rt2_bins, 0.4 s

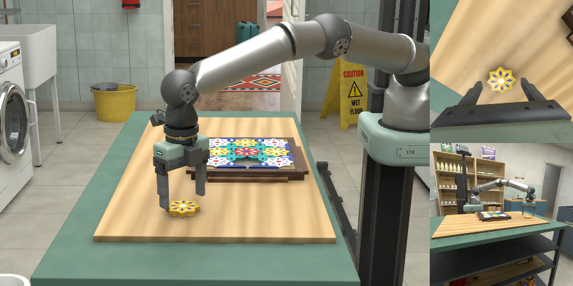R 465 -578 49, 0 0 -100, -70 71 0, 86. Camera 1588 -478 529, -95 -3 -31, -3 100 -1

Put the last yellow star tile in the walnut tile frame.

0 128 128 125 129 128 128 57
